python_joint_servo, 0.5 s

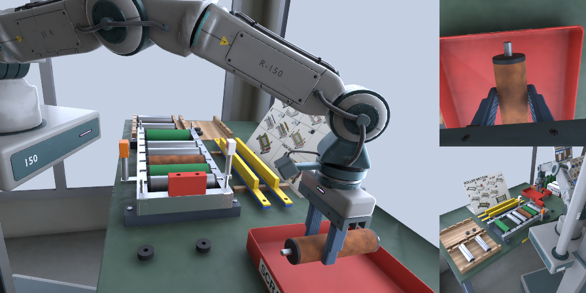R joints 19 72 18 42 -18 67 -29, 750 -164 75, 0 0 -100, -38 92 0, 39. Torso joints 571. Base. Camera 601 -544 367, -7 94 -34, 99 11 9
arm.servo_j([0.340, 1.257, 0.309, 0.737, -0.315, 1.176, -0.508])
arm.gripper.move(0.039)
torso.move(0.571)
base.move(0.000, 0.000, 0.000)

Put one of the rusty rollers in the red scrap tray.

arm.servo_j([0.337, 1.326, 0.298, 0.733, -0.320, 1.105, -0.512])
arm.gripper.move(0.000)
